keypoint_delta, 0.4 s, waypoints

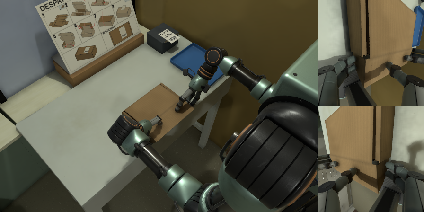R 119 865 651, -46 81 -37, 54 59 61, 66, tips 0 -42 146, 12 41 147, -12 41 146. L -1 865 530, 36 80 47, 60 -59 54, 67, tips 0 42 146, 12 -41 146, -12 -41 146. Base. Camera 926, 2 80 60, 100 -3 0

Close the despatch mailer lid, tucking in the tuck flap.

R499503499502503503497497498t500501500i500499500m500499500 L499503498496502499502496503t500499500i500501500m500501500 B500500500
